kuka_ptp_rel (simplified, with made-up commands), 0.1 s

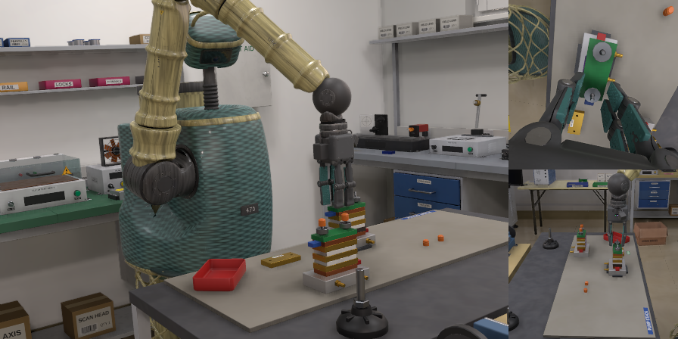R joints 167 -2 26 122 -5 -45 129, 543 -6 134, 1 0 -100, 99 -16 1, 37. Torso joints 408. Camera 1482 -972 410, -78 61 -15, 62 78 -6

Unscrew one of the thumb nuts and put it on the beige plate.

PTP_REL {A1 0.02, A2 0.16, A3 0.02, A4 0.12, A5 -0.09, A6 0.05, A7 -0.17}
GRIP(0.4)
